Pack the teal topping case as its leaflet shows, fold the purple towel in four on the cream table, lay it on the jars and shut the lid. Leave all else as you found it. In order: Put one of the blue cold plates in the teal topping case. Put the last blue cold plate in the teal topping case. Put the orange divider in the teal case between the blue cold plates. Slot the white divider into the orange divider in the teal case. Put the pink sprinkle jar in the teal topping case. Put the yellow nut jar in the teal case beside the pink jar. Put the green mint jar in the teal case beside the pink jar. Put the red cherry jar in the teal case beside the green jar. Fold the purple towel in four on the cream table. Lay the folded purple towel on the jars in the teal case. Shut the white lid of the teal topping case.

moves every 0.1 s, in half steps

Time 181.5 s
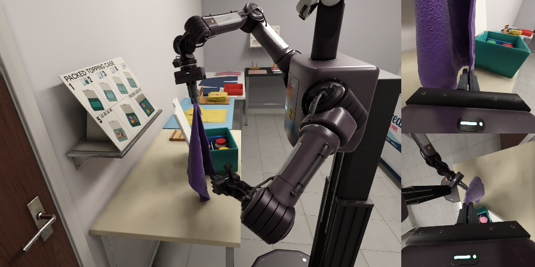C525 R490576472513597477405519526003e552503524 L504657464453526584587500549003e530597344

hold
hold
R506496510504498501500 L500494490498504500500
R508496518506498501500 L499486477495508497500
R514496532510496500500 L495474458489512494500
R518496549516494499500 L494460443483518492500
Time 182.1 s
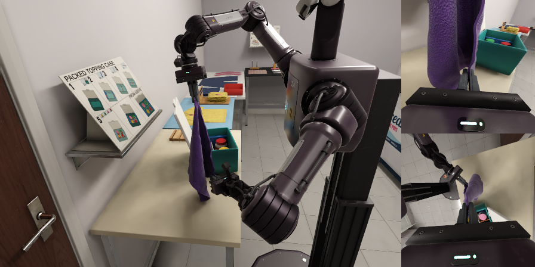C525 R491575476513598482405517526003e554501523 L503654459458531585590500544003e530590338

R524500558522492501500e524472472 L492442431477524491500
R527506563526492502500 L490430422473528490500
R530514562528492502500 L490420422472528490500
R529522557526492502500 L489416426471530492500
R528530551526492504500 L488410430471530494500
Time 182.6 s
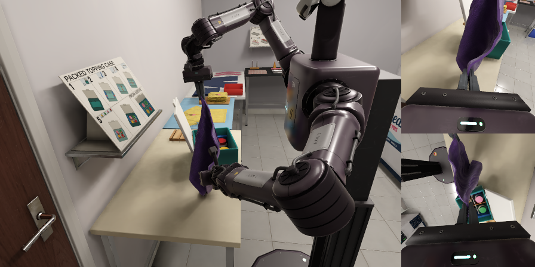C525 R498578491512599506403511522003e560495518 L500635439481553583598500522003e540563320

R527536545528494504500 L488408434469530493500
R527540535526494504500 L490412441470528496500
R528544522522494503500 L489418445474526498500
R524544511518494502500 L494432454478522499500e490462508
R522544505516494501500 L498444463480518500500
